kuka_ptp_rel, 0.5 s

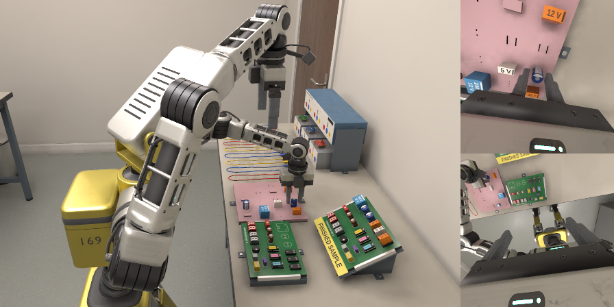R joints 160 -12 -130 48 -8 109 -132, 337 52 476, 0 0 -100, 0 -100 0, 110. L joints 87 50 -99 75 91 -79 -68, 521 334 28, 0 0 -100, 100 -5 0, 32. Torso joints 414. Base. Camera 149 -753 793, 11 88 -46, 99 -12 1

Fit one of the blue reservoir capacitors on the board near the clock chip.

R: PTP_REL {A1 0.05, A2 0.05, A3 0.01, A4 0.08, A5 0.01, A6 -0.03, A7 0.01}
L: PTP_REL {A1 0.24, A2 0.06, A3 0.22, A4 0.19, A5 0.01, A6 -0.44, A7 0.59}
L: GRIP(0.0)
